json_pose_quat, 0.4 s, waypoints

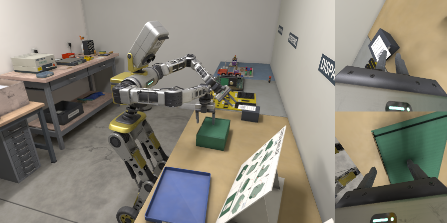R 453 36 902, 7 0 -100, 100 0 7, 85. L 582 292 943, 76 7 -65, -56 -45 -70, 24. Base. Camera 700 -1183 1538, -34 84 -42, 93 37 -2
{"right": {"position": [0.453, 0.036, 0.902], "rotation": [0.027, 0.707, 0.707, 0.025], "gripper": 0.085}, "left": {"position": [0.582, 0.292, 0.943], "rotation": [0.246, -0.781, 0.464, -0.338], "gripper": 0.024}, "base": [0.000, 0.000, 0.000]}

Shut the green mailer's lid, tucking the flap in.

{"right": {"position": [0.453, 0.037, 0.901], "rotation": [0.025, 0.706, 0.707, 0.022], "gripper": 0.084}, "left": {"position": [0.562, 0.337, 0.933], "rotation": [0.373, -0.631, 0.550, -0.401]}}
